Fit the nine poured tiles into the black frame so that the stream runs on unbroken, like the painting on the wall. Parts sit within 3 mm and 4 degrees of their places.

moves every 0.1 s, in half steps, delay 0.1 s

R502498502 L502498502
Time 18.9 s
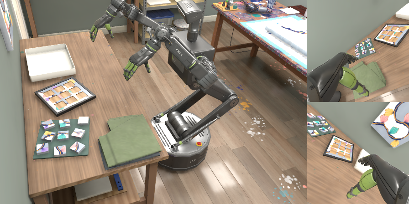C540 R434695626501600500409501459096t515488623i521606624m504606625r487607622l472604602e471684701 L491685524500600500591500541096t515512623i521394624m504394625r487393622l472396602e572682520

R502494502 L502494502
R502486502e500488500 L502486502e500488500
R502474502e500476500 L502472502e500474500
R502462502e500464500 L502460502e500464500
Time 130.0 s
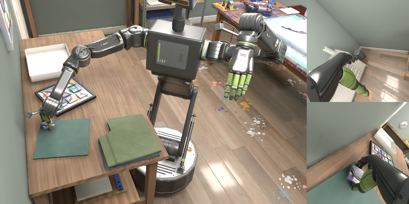C540 R377758506500600499441501581053t515513624i524581626m506580625r490540566l479540559e420682552 L576641448500600500529500596096t515512623i521394624m504394625r487393622l472396602e633638507

Rt500506499i500497499m500498499
Rt501517498i499493499m500493499r500501498l500500498
Rt502526495i499488498m500488497r500500497
R502492502t502522496i499489499m500489498r500500497l501500497
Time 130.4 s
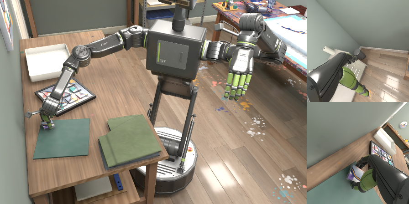C540 R377758506500600499441501581048t515516624i524579625m506579625r490540564l479540558e420682552 L576641448500600500529500596096t515512623i521394624m504394625r487393622l472396602e633638507

R502484502t501519497r500500497
R501472504500502500500t501514497i499492499m500492498r500500497l501500498
R501460508500506500500t500511498i500494499m500493499r500500497l500500498
R499460520500514500500t500508499i500496499m500495499r500500497l500500498
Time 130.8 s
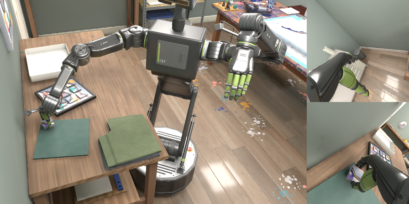C540 R377754506500600499442500582048t515516624i524578625m506578625r491540561l479540555e419681553 L576641448500600500529500596096t515512623i521394624m504394625r487393622l472396602e633638507

R497468536500526500500t500507500i500497500m500496500l500500498
R495478548500536500500t500506500r499501498l500501498
R494484556500542500500m500496499l500501499
R493490564500548500500r499502500
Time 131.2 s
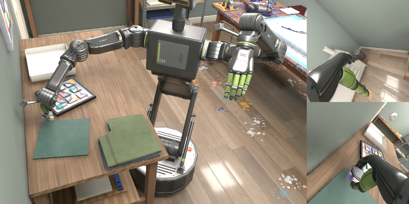C540 R377748514500600499461500592049t515515625i524578626m506578626r490540558l479540553e416677557 L576641448500600500529500596096t515512623i521394624m504394625r487393622l472396602e633638507

R492494572500554500500t500506499i500498500m500497499l500500501
R491496576500558498500r500501501
R493496576500558498500r500500501
R493496574502556500500t501508499i499497499m500496499
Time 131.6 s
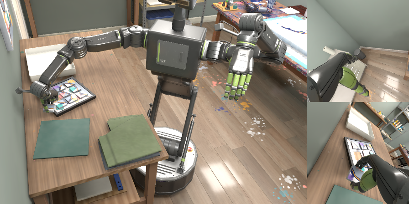C540 R375747529500600499500501600049t515515624i524579626m506578625r490542559l478541553e413678565 L576641448500600500529500596096t515512623i521394624m504394625r487393622l472396602e633638507

R493496576500558500500i499496499
R494496572500556500500r500501499l500500499
R492496568500552500500t500509499m500495499r500501498l500501499
R493500562500548500500t500510499l500501498
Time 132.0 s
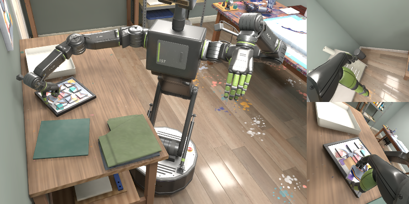C540 R373747544499600500541500591049t515515624i524578625m506578625r490542558l478541553e409679575 L576641448500600500529500596096t515512623i521394624m504394625r487393622l472396602e633638507

R496504554500542500500r500501498
R497508546500536498500
R499512538500528500500
R498518528500520500500
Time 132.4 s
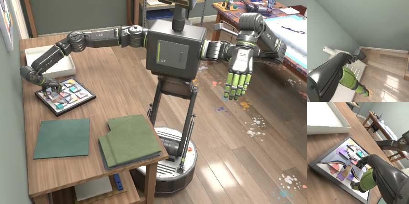C540 R372749555500600501567500575048t515515624i524578625m506578625r490543556l478542551e407680583 L576641448500600500529500596096t515512623i521394624m504394625r487393622l472396602e633638507

R500522516500510500500
R501516506500504500500
R504506501
hold
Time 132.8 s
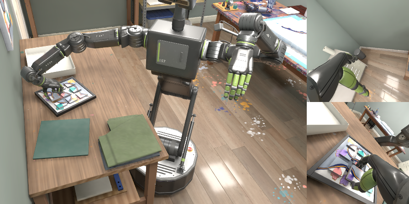C540 R371753558500600501572500569048t515515624i524578625m506578625r490543556l478542551e407682584 L576641448500600500529500596096t515512623i521394624m504394625r487393622l472396602e633638507

hold
hold
hold
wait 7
R504506503497498506500
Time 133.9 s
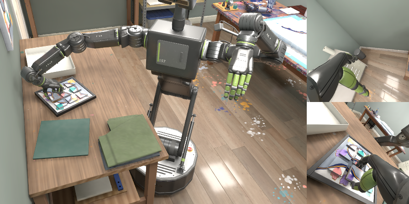C540 R371753558500600501572500569048t515515624i524578625m506578625r490543556l478542551e407682584 L576641448500600500529500596096t515512623i521394624m504394625r487393622l472396602e633638507

R506514503495496509500
R505512505
R504506503
R506502501
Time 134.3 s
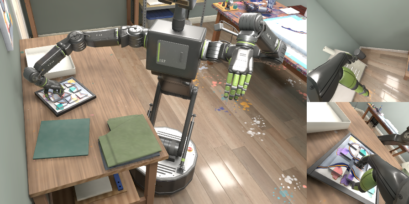C540 R372756559495600498571504571048t515515624i524578625m506578625r490543556l478542551e407681588 L576641449500600500529500596096t515512623i521394624m504394625r487393622l472396602e633638507

R510500499
R508500501499500496500
R504502501499500492500
R500502502499500492500
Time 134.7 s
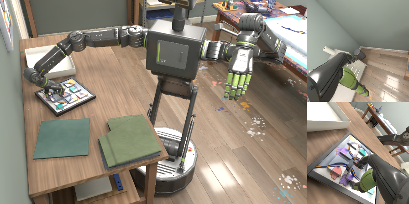C540 R372756558498600498571503571048t515515624i523578625m507577625r490543556l478542551e407681588 L576641448500600500529500596096t515512623i521394624m504394625r487393622l472396602e633638507

R500502502499500494500
R500502502t500509499i501497500m499497500
hold
hold
